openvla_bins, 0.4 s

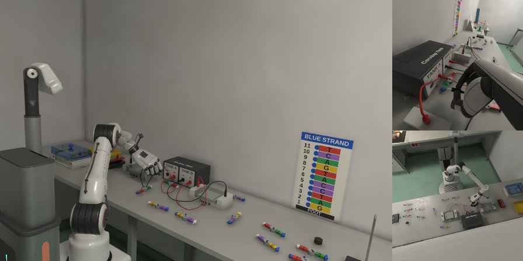R -238 264 1827, 24 82 52, 81 13 -57, 0, tips 24 52 154, 26 78 157, 9 64 89, -14 61 79, -31 60 71. Base. Camera 720, 7 -98 -21

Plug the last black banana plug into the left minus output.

145 145 149 126 130 129 0 128 128 128 128 128 128 128 128 128 128 128 128 128 128 128 128 128 128
